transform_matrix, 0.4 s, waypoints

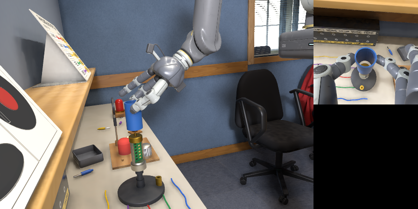R 635 22 288, 79 17 -59, 21 -98 0, 41, tips 0 -33 175, 30 95 176, 0 30 177, -30 95 177. Base. Camera 587 651 430, -2 -97 -23, -100 4 -8
matrix: 0.573 0.212 0.792 0.635 0.127 -0.977 0.170 0.022 0.810 0.004 -0.587 0.288; gripper: 0.041; thumb: 0.000 -0.033 0.175; index: 0.030 0.095 0.176; middle: 0.000 0.030 0.177; ring: -0.030 0.095 0.177
base: 0.000 0.000 0.000

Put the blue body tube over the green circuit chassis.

matrix: 0.572 0.214 0.792 0.635 0.127 -0.977 0.171 0.021 0.810 0.003 -0.586 0.281; gripper: 0.026; thumb: 0.000 -0.001 0.163; index: 0.030 0.095 0.177; middle: 0.000 -0.017 0.155
